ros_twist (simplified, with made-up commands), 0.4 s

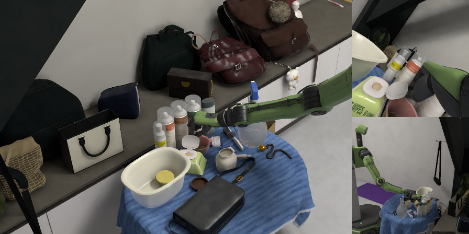R 548 -582 104, 44 -23 -87, 77 -40 50, 0, tips 15 40 124, 17 51 125, 6 44 73, -10 41 65. Camera 804 958 1363, -10 -79 -60, -99 16 -5

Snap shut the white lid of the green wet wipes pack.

twist: {linear: {x: 0.027, y: 0.064, z: 0.038}, angular: {x: 0.05, y: 0.09, z: -0.02}}
gripper: {position: 0.000}
thumb: {thumb_x: 0.001, thumb_y: 0.007, thumb_z: -0.002}
index: {index_x: 0.000, index_y: -0.006, index_z: -0.003}
middle: {middle_x: 0.000, middle_y: 0.000, middle_z: -0.006}
ring: {ring_x: 0.000, ring_y: 0.000, ring_z: -0.007}
